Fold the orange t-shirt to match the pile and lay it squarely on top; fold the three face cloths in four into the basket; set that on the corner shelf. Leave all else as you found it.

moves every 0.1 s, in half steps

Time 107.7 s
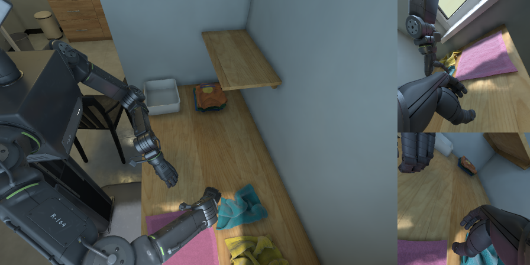C550 R516695322501600501533499595036t513516604i517564605m503564605r489564602l477566592e459614261 L472689338500600501428499569035t513485604i518437605m503436605r490435602l477434592e428650426

R486508482499492502500 L464514406498524499500
R486510482499492502500 L464516413497522500500e514502436
R486510482 L465518416499518502500e512502435
R486512482498494499500 L466522417500514500500
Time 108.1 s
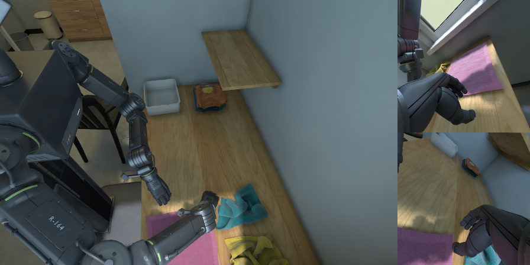C550 R514697319500600500529500596036t513516604i517564605m503564605r489564602l477566592e457615260 L466692322500600501438499578035t513485604i518437605m503436605r490435602l477434592e430651414

R484514481500494500500 L466526417500512500500
R483516483500492500500 L467530420498510499500e503498434
R484518484500492500500 L470532429498510499500e512490442
R485518487500492500500 L475534443498510499500e511488451
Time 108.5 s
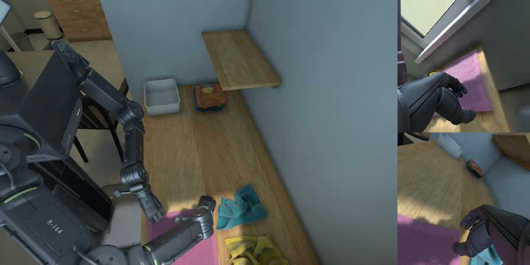C550 R511700315500600501524499597036t513516604i517564605m503564605r489564602l477566592e455617258 L460698308500600501443500582035t513485604i518437605m503436605r490435602l477434592e431651402

R490518490500494500500 L482532460498510499500
R492518494500494500500 L487528476500510500500
R496516499 L491524489
R496516502 L495522497
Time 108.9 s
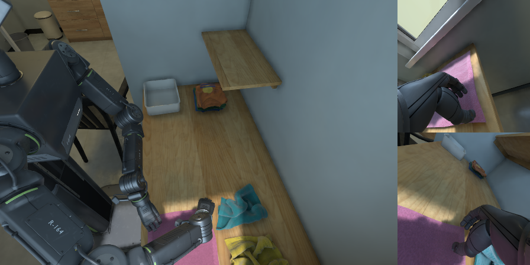C550 R510703314500600501521499598036t513516604i517564605m503564605r489564602l477566592e455619259 L458703304500600501447499585035t513485604i518437605m503436605r490435602l477434592e431650397

R498516503 L497520500
R499516502498500499500 L499518502
R497514500 L499516502
R497514500 L499512502
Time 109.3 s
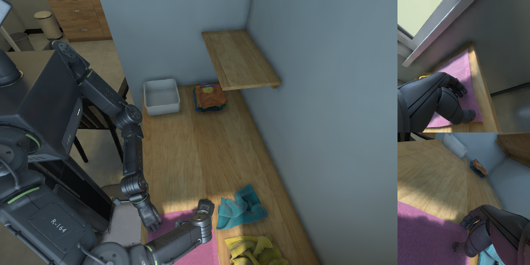C550 R510706314500600500521500598036t513516604i517564605m503564605r489564602l477566592e455621260 L458707304500600501447499585035t513485604i518437605m503436605r490435602l477434592e430651396

R497512500 L497510500
R499510502 L497510500
R499508502 L497508500
R499506502 L499506502
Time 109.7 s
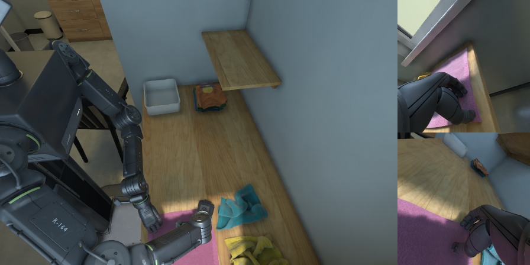C550 R510708314500600500521500598036t513515604i518564605m503564605r489564602l477566592e454623261 L458708303500600501447500585035t513485604i517437605m503436605r490435602l477434592e429651395

hold
R497504500m500500501
hold
Li500499500
hold
Rt500502500i500497500m500497500r500497500l500497500 Lt500498500i500502500m501502500r500503500l500503500
Rt500505500i500495500m500495500r500495500l500495500 L500502500t500496500i500505500m500505500r500505500l500505500
